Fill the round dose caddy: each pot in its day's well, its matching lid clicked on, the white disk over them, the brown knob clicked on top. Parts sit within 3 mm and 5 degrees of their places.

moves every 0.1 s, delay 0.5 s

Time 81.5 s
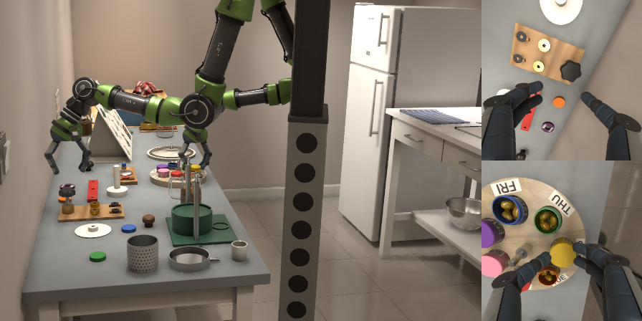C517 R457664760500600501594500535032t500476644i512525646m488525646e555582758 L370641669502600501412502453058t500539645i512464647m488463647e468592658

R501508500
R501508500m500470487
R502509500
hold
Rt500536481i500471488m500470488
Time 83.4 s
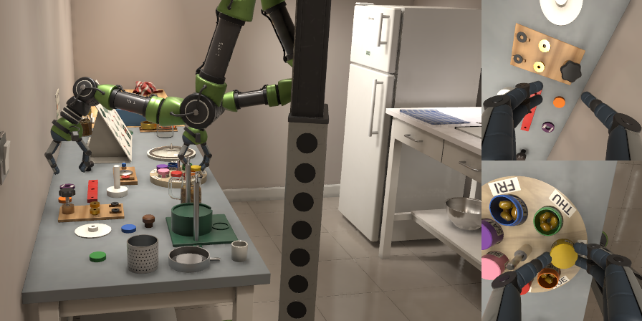C517 R457665760500600501594500535031t500477643i512525645m488525646e554582758 L370641669501600502412502453058t500539645i512464647m488463647e468592658

R503500500t500515495i500486497m500486497
R503499500t500499500i500500501m500500501
Rt500499500i500502500m500502500
Rt500498500i500503500m500503500
Rt500498500i500503500m500504500
Rt500492501i500507500m500506500
Rt500490501i500506500
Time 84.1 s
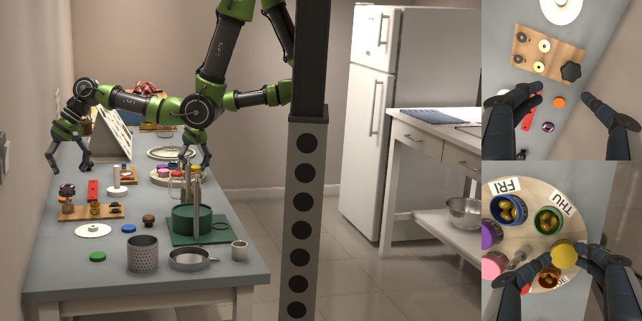C517 R457665760500600501594499535032t500477643i512526646m488526646e555583758 L370641669502600502412502453058t500539645i512464647m488463647e468592658

Rt500492501
Rt500496501
hold
Ri500500501
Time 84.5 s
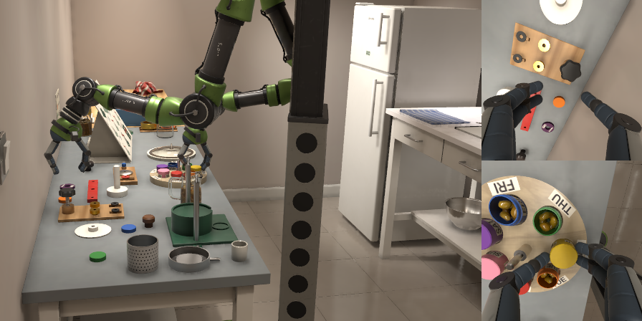C517 R457665760500600501594499535039t500473643i512529646m488530646e555582758 L369641669502600501412502453058t500539645i512464647m488463647e468592658

hold
R501498500 L501500501
R500488500 L497505508500498500500
R497475502500501500500t500499501i500502500m500502501 L491511518499495500500
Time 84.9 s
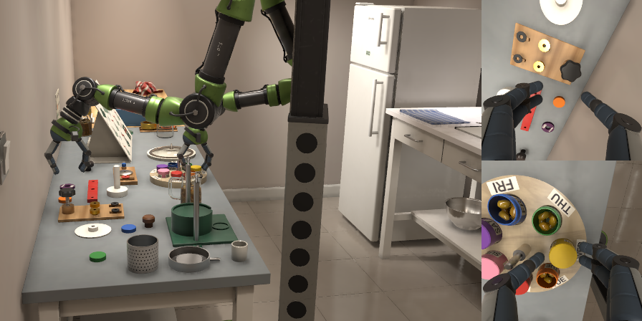C517 R457665760500600500594500535053t500464645i512534646m488534646e555582758 L370641669502600501412502453058t500539645i512464647m488463647e468592658

R486461509500503500500 L483519533499492501500
R471453519500504500500t500499500m500502500 L477527544499489501500
R456452528500506500500 L473533550499488501500
R445456536500506500500 L473536549499487501500
R440460541500507500500 L479534539499489501500
R439462545500507500500 L486529527499492501500
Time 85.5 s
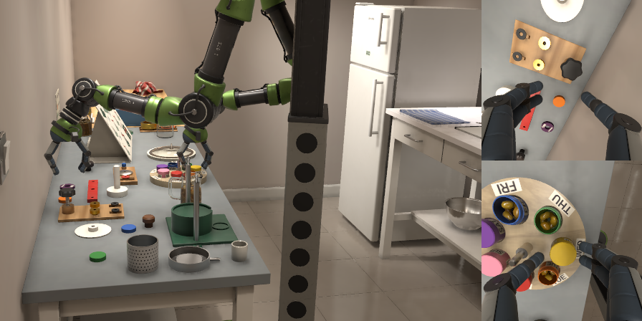C517 R456661760500600500594500534054t500464646i512535647m488535647e556582757 L368643672502600501413502451058t500539645i512464647m488463647e465590660

R447460550500507500500 L494519515
R462458554500507500500 L499510507500498501500
R490456556500507500500
R519457555501507500500
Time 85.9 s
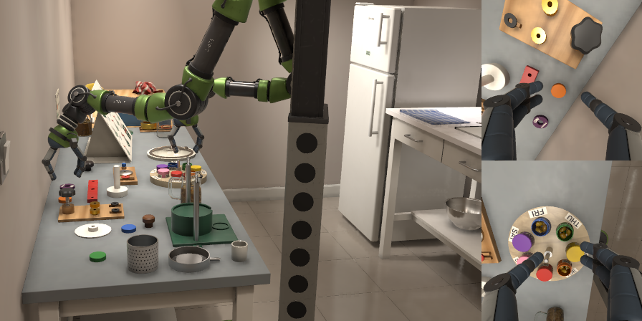C517 R443647768500600500596500529056t500463645i512536647m488536646e541588753 L360653687501600500420501440058t500539645i512464647m488463647e452584669

R544460551501507500500
R557461547501507500500
R563462544500507500500
R563461542500506500500
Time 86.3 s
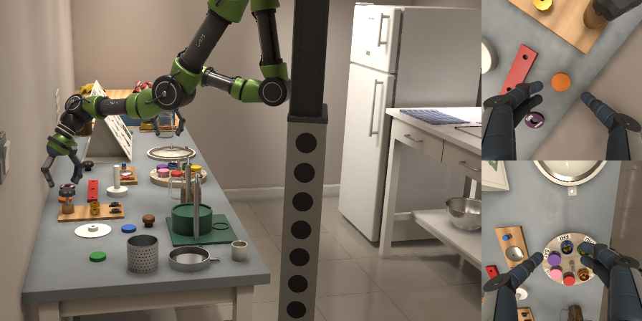C517 R428636782500600500597500523056t500463645i512536647m488536646e526593755 L357659692501600499423500436058t500539645i512464647m488463647e448581671

R561462541500506500500
R557466539501506499500
R546481532501505499500
R534496523
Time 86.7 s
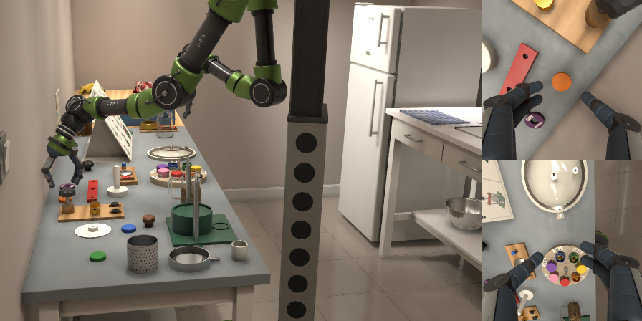C517 R437623799500600500599500515056t500463645i512536647m488536646e521594752 L358660692500600500423500436058t500539645i512464647m488463647e449582672

R521504513500502499500
hold
L501499499
hold
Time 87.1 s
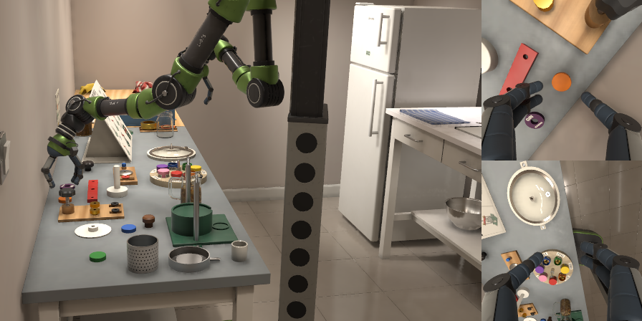C517 R458611813499600500600501507056t500463645i512536647m488536646e515594748 L358660692500600500423500436058t500539645i512464647m488463647e448581672

hold
hold
hold
R501499499
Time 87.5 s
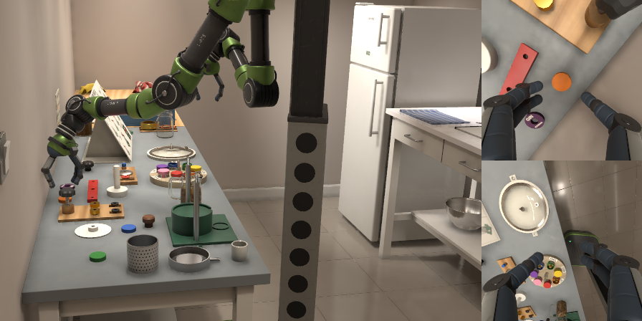C517 R465611817500600500600500505056t500463645i512536647m488536646e514594747 L358660692500600499423500436058t500539645i512464647m488463647e448581672

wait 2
L501514499501500500500t500499500i500501500m500501500
L501527498501500499500t500493499i500506499m500506499
L500536498t500497500i500503500m500503500
L500535499502500499500t500495500i500504500m500504500
L501526499t500488498i500510499m500509499
L501515499t500496500i500505500m500505500
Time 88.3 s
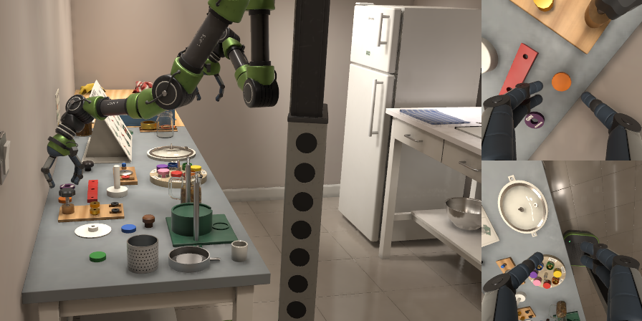C517 R465611817500600500600500505056t500463645i512536647m488536646e514594747 L358660692500600500423500436058t500539645i512464647m488463647e448581672

Lt500496500i500504500m500504500
Lt500502502i500499501m500503501
Lt500502501m500504500
L502501499m500504500
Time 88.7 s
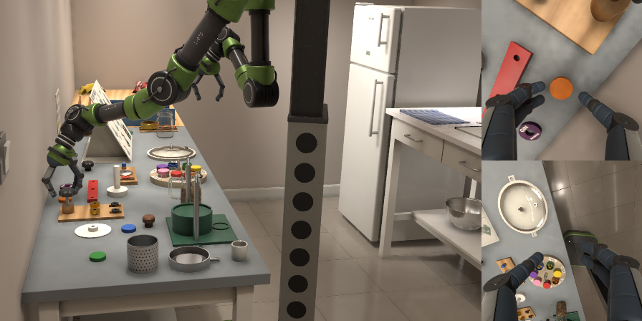C517 R465611817500600500600500505056t500463645i512536647m488536646e514594747 L357669692501600500423501436050t500534645i512467646m488467646e444578673

Lt500496499i500504499
Lt500486496i500511497m500509497
Lt500477492i500518495m500516495
R501499499 Lt500477491i500518494m500518494
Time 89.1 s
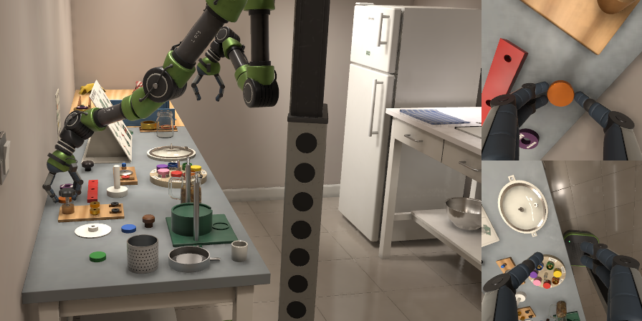C517 R465611817500600500600500505056t500463645i512536647m488536646e514594747 L357672692501600501423502436038t500528645i512472647m488473647e442577674

Lt500478492i500519495
Lm500518494
L502498499
L502489500500501500500i500519494
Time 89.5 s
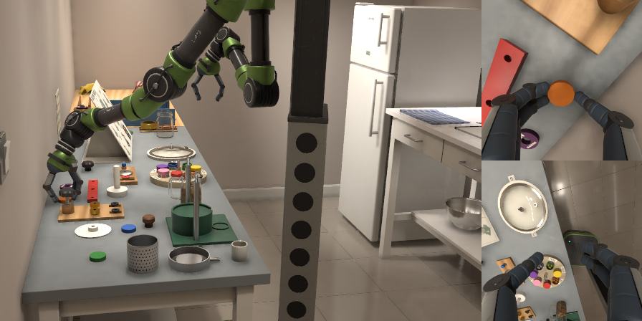C517 R465611817500600500600500505056t500463645i512536647m488536646e514594747 L357672692501600501423502436035t500527644i512474646m488475646e442577674

L503476501500503500500
L507459509499507500500
L514448519499512500500
L525448534500516500500
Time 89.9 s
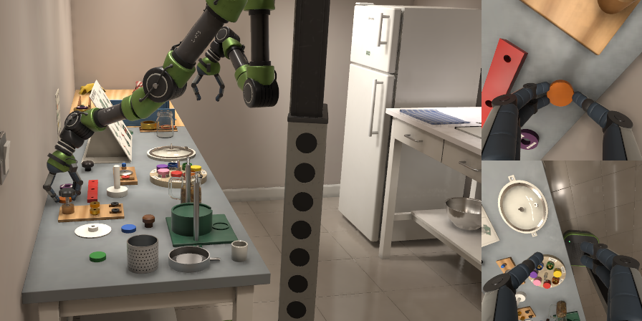C517 R465611817500600500600500505056t500463645i512536647m488536646e514594747 L357673692501600502423502436033t500524644i512474646m488475646e442577674

L535456547500518500500
L541469558500519500500
L545480564500519500500
L548489565500519500500
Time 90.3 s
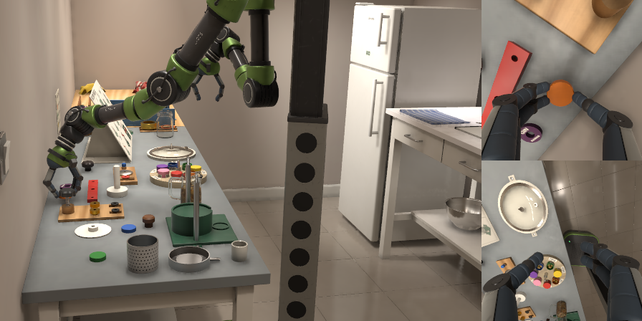C517 R465611817500600500600500505056t500463645i512536647m488536646e514594747 L358667693501600501422502438033t500524644i512474646m488475646e446580672

L551495565500519500500
L555498561500519500500
L559498557500519500500
L565498550501519500500
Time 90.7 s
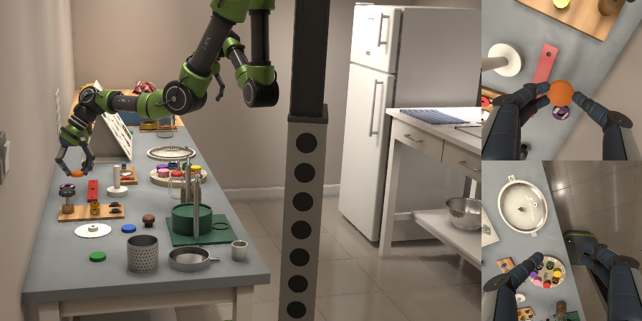C517 R465611817500600500600500505056t500463645i512536647m488536646e514594747 L368652707501600500411501455033t500524644i512474646m488475646e460586673

L569497544501519500500
L574497536501519500500
L576496530500519500500
L579496522500519500500
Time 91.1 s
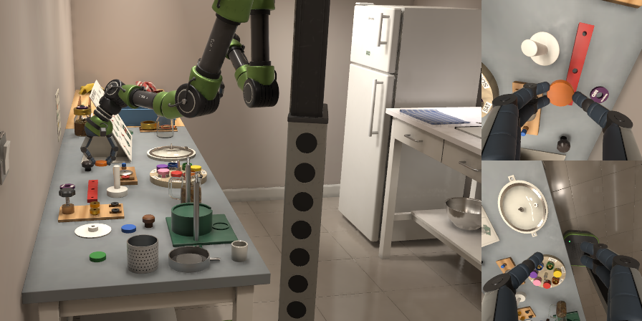C517 R465611817500600500600500505056t500463645i512536647m488536646e514594747 L385650727501600499404500474033t500524644i512474646m488475646e468589676

L580496517500519500500
L582498512501519499500
L581500510501519499500
L578505509500518499500
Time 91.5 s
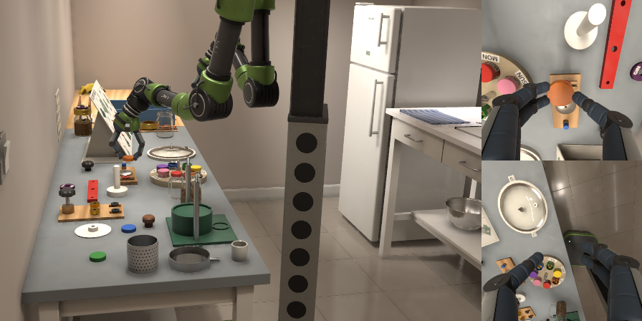C517 R465611817500600500600500505056t500463645i512536647m488536646e514594747 L406650740500600500400500494033t500524644i512474646m488475646e479592673

L571511508500517500500
L552519505500513500500
L531524503
L514520501
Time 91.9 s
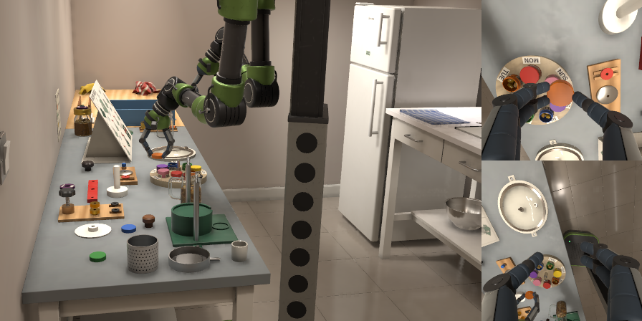C517 R465611817500600500600500505056t500463645i512536647m488536646e514594748 L431649745499600500401500514033t500524644i512474646m488475646e488594664

hold
L502504499501501499500
L501501499
hold
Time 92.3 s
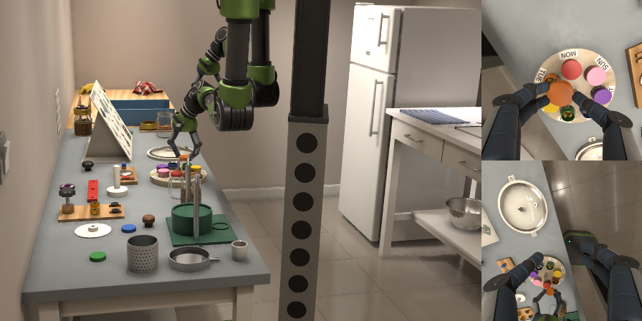C517 R465611817500600500600500505056t500463645i512536647m488536646e514594748 L452652747499600499405499531033t500524644i512474646m488475646e492595658

L501500499500500500500
hold
L500502499
L500504499
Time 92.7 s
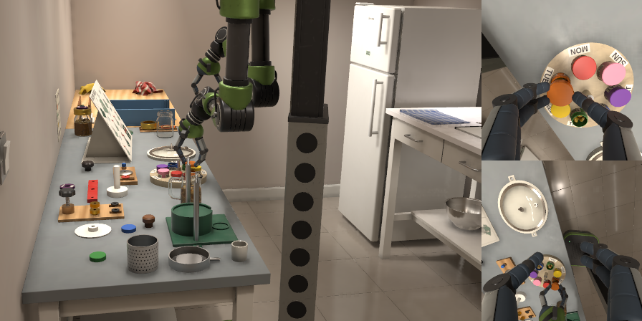C517 R465611817500600500600500505056t500463645i512536647m488536646e514594748 L454657748500600500406500533033t500524644i512474646m488475646e492595658

L500506499
L500507499
L500507500
L501507500
L501507499t500480493i500520493
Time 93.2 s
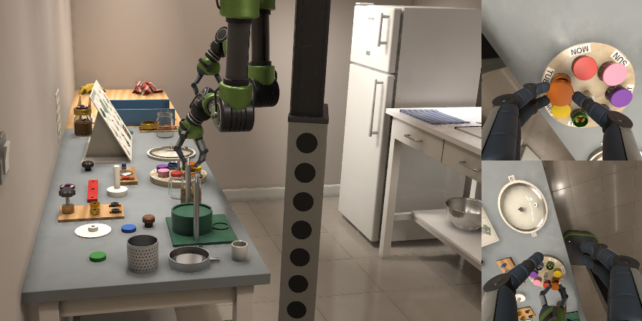C517 R465611817500600500600500505056t500463645i512536647m488536646e514594748 L454657747500600500406500533033t500524644i512474646m488475646e492595658

L501507499
L501507499
L501506499
L501506499
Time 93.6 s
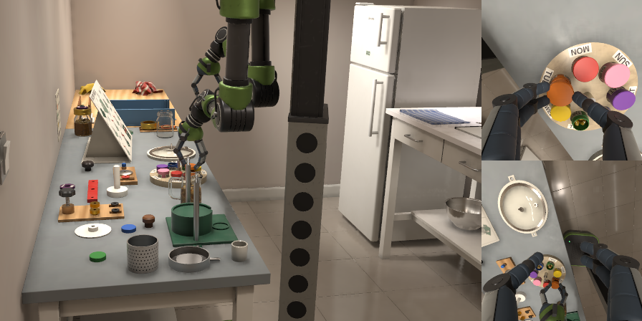C517 R465611817500600500600500505056t500463645i512536647m488536646e514594748 L454659747500600500406500533033t500524644i512474646m488475646e492595658

L501505499
L500505499
L500505499
hold
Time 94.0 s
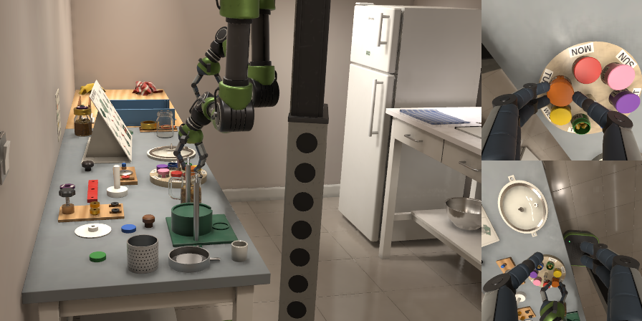C517 R465611817500600500600500505056t500463645i512536647m488536646e514594748 L454662747500600500406500533032t500524644i512474646m488476646e492595659

hold
hold
L501501499t500475491i500523492m500522493
L501504499t500467484i500530487m500529488
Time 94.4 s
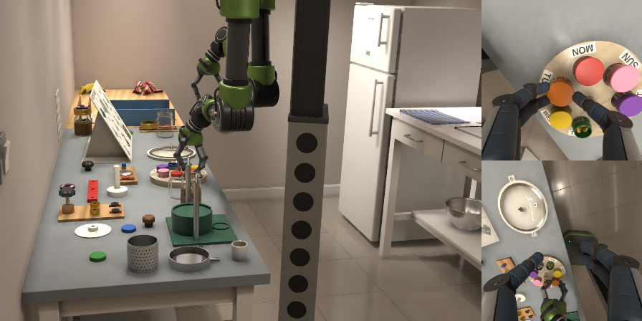C517 R465611817500600500600500505056t500463645i512536647m488536646e514594748 L454663747500600500406500533032t500524644i512474646m488476646e492595659

L501506499t500465483i500531487m500530488
L501509499i500531487
L501511499
L501512499
Lt500464481i500530488
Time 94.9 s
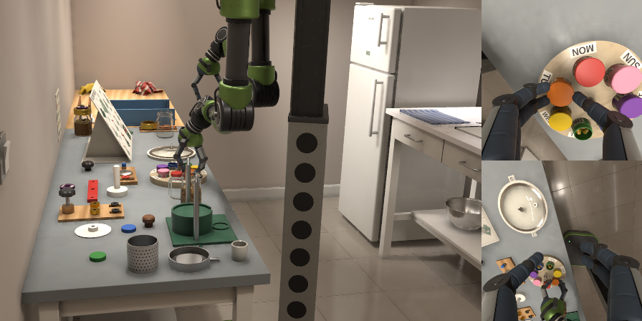C517 R465611817500600500600500505056t500463645i512536647m488536646e514594748 L454664747500600500406500533032t500524644i512475646m488476646e492595659

hold
hold
hold
L501505498t500481493i500516496m500515496
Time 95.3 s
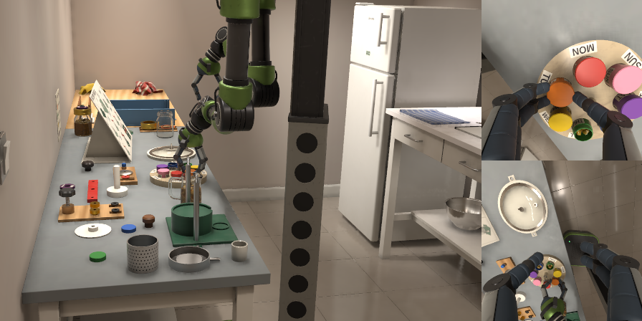C517 R465611817500600500600500505056t500463645i512536647m488536646e514594747 L454665748500600500406500533031t500524643i512475645m488477645e492595659

L501501498t500501500i500501500m500501500
L501501498t500502500i500499500m500499500
Lt500502500i500498500m500498500
Lt500502500i500497500m500497500
L501500499t500502500
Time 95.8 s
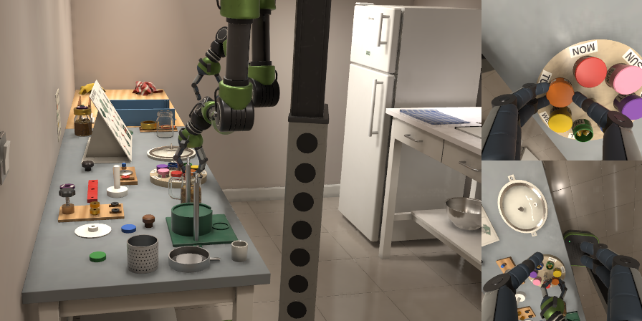C517 R465611817500600500600500505056t500463645i512536647m488536646e514594747 L454665748500600500406500533031t500523643i512474645m488476645e492595660

Lt500502500i500498500m500498500
Lt500501500i500499500
Lt500502501m500497500
Lt500503502i500499501m500497501
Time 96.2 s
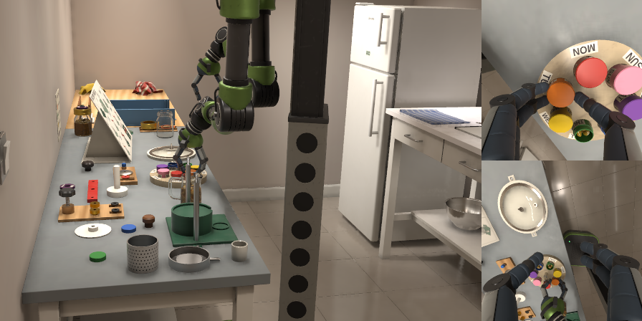C517 R465611817500600500600500505056t500463645i512536647m488536646e514594748 L454665747500600500406500533037t500527643i512472646m488474646e492595659

Li500498501m500497501
Lt500502501
hold
Lt500501500m500499500
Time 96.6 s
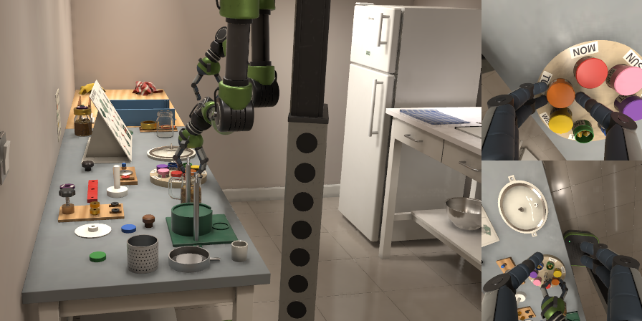C517 R465611817500600500600500505056t500463645i512536647m488536646e514594748 L454665747500600500406500533043t500530644i512470646m488470646e492595659

hold
L500500498
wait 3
L500487499500499500500
L498475495500498500500t500505500i500495500m500496500
L490465481500494500500m500495500
L480464464500490500500
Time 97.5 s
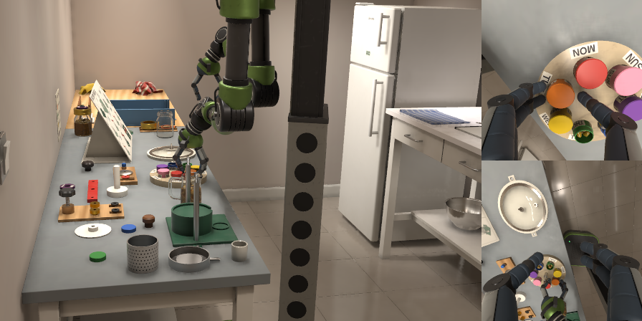C517 R465611817500600500600500505056t500463645i512536647m488536646e514594748 L454665747500600500406500533047t500533645i512468647m488468647e492595659

L469469447500486500500t500502500
L463478436500484500500
L459486429500483500500i500499500
L458492427499482501500
L457496426499482501500
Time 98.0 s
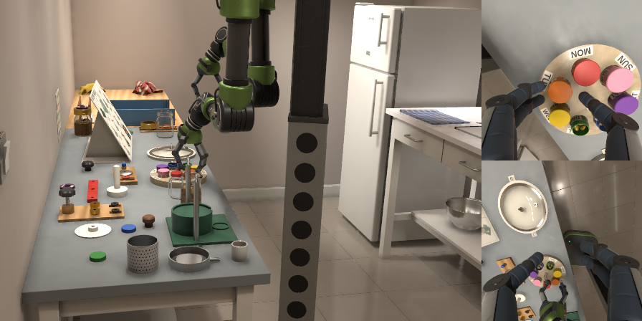C517 R465611817500600500600500505056t500463645i512536647m488536646e514594748 L452658745500600500405500530055t500537645i512465647m488465647e493595655

L458498426499482501500
L459499425499482501500
L462500424500482501500
L465500422499483501500
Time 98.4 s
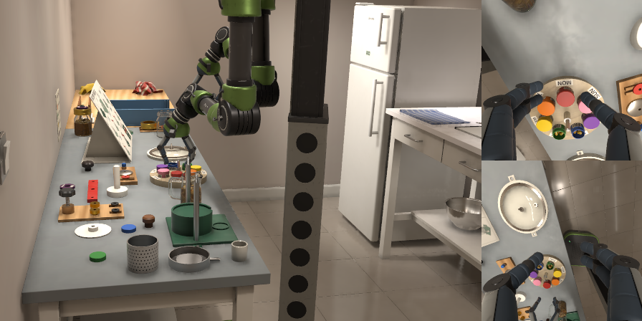C517 R465611817500600500600500505056t500463645i512536647m488536646e514594748 L440651726501600501401501514057t500538645i512464646m488463646e497595646

L468500421499483501500
L472500419499483501500
L476501418499482500500
L480501416499482500500
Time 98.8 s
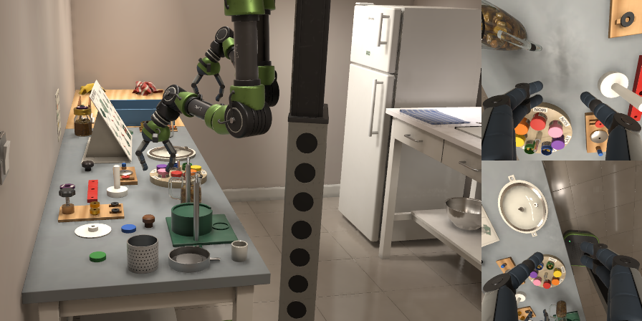C517 R465611817500600500600500505056t500463645i512536647m488536646e514594748 L426650704501600500400501495057t500538645i512463646m488463646e504594643

L483500416499482500500
L487500415499483501500
L491500414499483501500
L496500414499483501500
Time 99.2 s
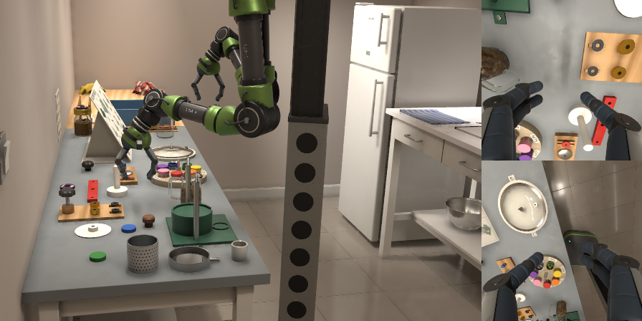C517 R465611817500600500600500505056t500463645i512536647m488536646e514594748 L415650680500600501403500476057t500538645i512463646m488463646e509593645

L499500413499482500500
L502501413499482500500
L503502413499482500500
L504504414499482500500
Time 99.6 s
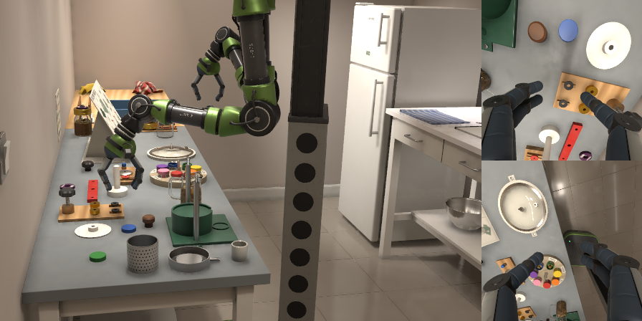C517 R465611817500600500600500505056t500463645i512536647m488536646e514594748 L409650654501600501409501458057t500538645i512463646m488463646e510594651

L504506415499483500500
L504511418499483500500
L504516424499484500500
L503521441499487500500
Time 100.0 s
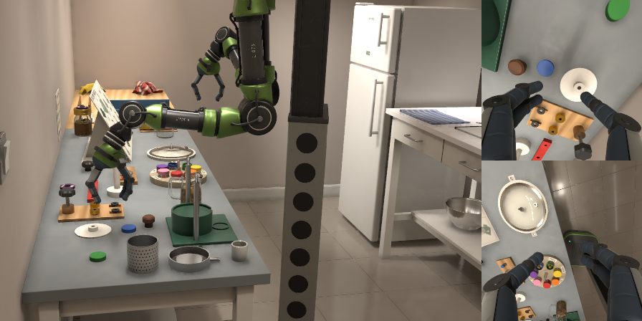C517 R465611817500600500600500505056t500463645i512536647m488536646e514594748 L407651628500600501418501442057t500538645i512463646m488463646e505594656

L503523461498490500500
L502518479
hold
L501504497
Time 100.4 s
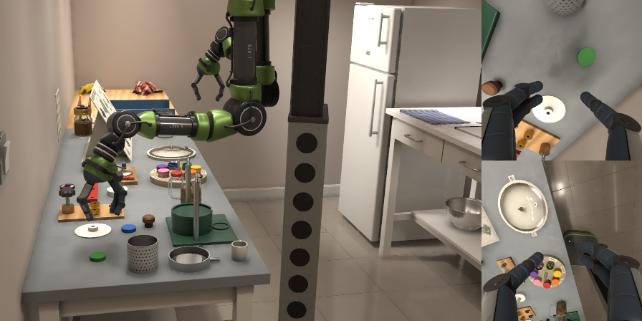C517 R465611817500600500600500505056t500463645i512536647m488536646e514594748 L408653602500600501430501428057t500538645i512463646m488463646e495595654

hold
hold
hold
hold
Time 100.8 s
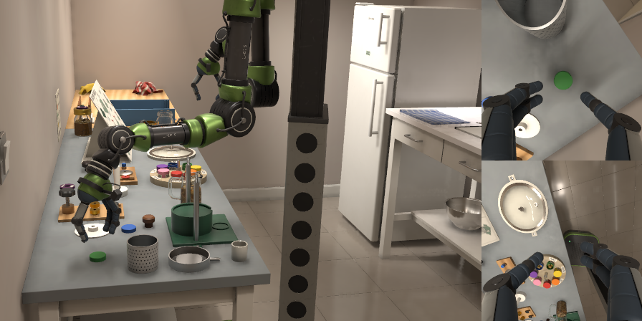C517 R465611817500600500600500505056t500463645i512536647m488536646e514594748 L408659589500600500438500421057t500538645i512463646m488463646e490595651

hold
L501499501
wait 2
L500513501501500500500t500498500i500502500m500502500
L500527501502500500500t500490498i500508499m500508499
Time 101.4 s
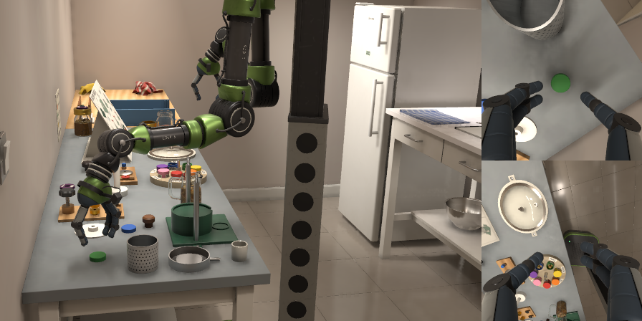C517 R465611817500600500600500505056t500463645i512536647m488536646e514594748 L408660589500600500439500421057t500538645i512463646m488463646e490595651

L500536501t500497500i500502500m500502500
L500535501502500500500t500490498i500508499m500508499
L500525500t500499501i500502500m500502500
Lt500497501i500504500m500504500
L501506500t500497502i500504501m500504501
Lt500496501
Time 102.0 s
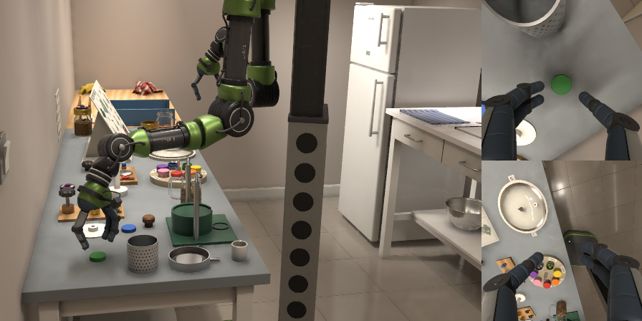C517 R465611817500600500600500505056t500463645i512536647m488536646e514594748 L408666590501600501439501421047t500532644i512468646m488468646e489595650

Lt500495500i500504500m500504500
Lt500497500i500505500m500505500
Lt500499500i500501500m500502500
Lt500490497i500507498m500507498
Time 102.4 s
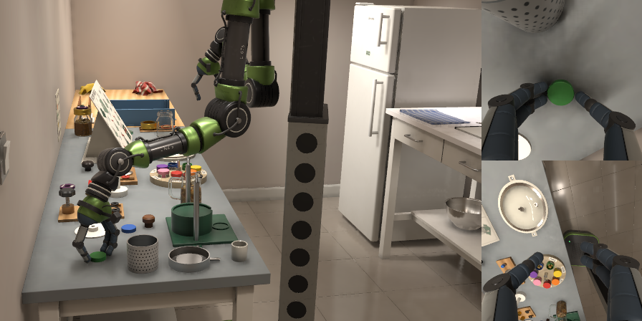C517 R465611817500600500600500505056t500463645i512536647m488536646e514594748 L407672589501600502439502421040t500529645i512472646m488472646e487595649

Lt500480493i500514496m500513496
Lt500474490i500519494m500518494
Li500519494m500518494
hold
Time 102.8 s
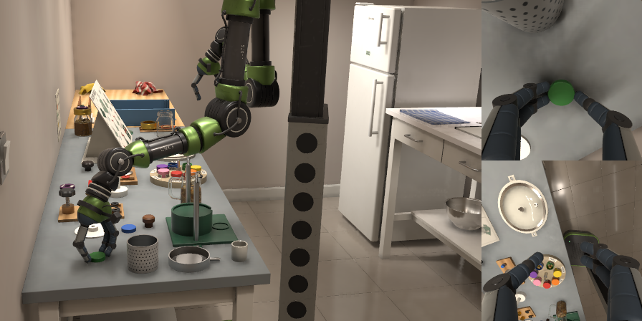C517 R465611817500600500600500505056t500463645i512536647m488536646e514594748 L407672589500600501439501421036t500528646i512474647m488475647e488595649

L502499501
L501488502
L501475504500501500500
L501459514500502500500
